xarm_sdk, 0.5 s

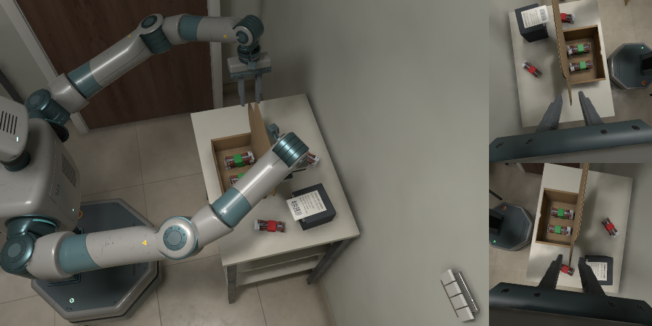R 762 -85 226, -2 21 -98, 99 10 0, 40. L 731 211 227, 3 -21 -98, -99 -10 -1, 41. Base. Camera 571 -599 1296, 9 47 -88, 99 -13 3
right.set_servo_cartesian([762.2, -84.6, 226.4, -180.0, -12.2, 96.0])
right.set_gripper_position(266)
left.set_servo_cartesian([730.8, 211.1, 227.2, -179.6, -12.1, -84.1])
left.set_gripper_position(272)
base.move(0.0, 0.0, 0.0)

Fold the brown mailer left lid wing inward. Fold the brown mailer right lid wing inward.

right.set_servo_cartesian([761.1, -80.6, 206.7, -180.0, -12.2, 96.0])
right.set_gripper_position(200)
left.set_servo_cartesian([731.8, 205.3, 207.1, -180.0, -11.8, -84.0])
left.set_gripper_position(199)
base.move(0.1, 0.0, 0.0)
